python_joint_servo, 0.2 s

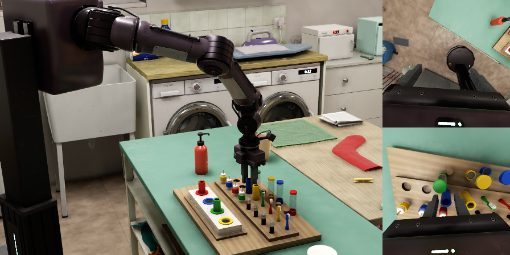R joints 72 43 -116 64 -49 4 126, 503 -362 73, 0 0 -100, -19 -98 0, 35. L joints -1 135 22 124 -73 46 141, 369 299 534, 0 0 -100, 0 -100 0, 110. Torso joints 921. Base. Camera -718 -1385 809, 65 69 -32, 72 -69 -3
right.servo_j([1.256, 0.758, -2.029, 1.113, -0.859, 0.064, 2.197])
right.gripper.move(0.035)
left.servo_j([-0.021, 2.355, 0.378, 2.170, -1.278, 0.802, 2.460])
left.gripper.move(0.110)
torso.move(0.921)
base.move(0.000, 0.000, 0.000)

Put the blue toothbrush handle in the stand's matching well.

right.gripper.move(0.000)
